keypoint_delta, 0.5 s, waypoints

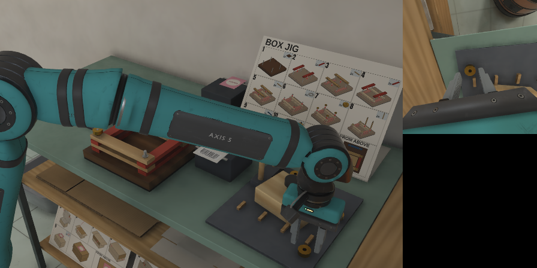R 213 683 648, 0 100 0, -86 0 51, 39. Base. Camera 730, 0 54 84, 100 1 0

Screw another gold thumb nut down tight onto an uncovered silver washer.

R499524500 B500500500
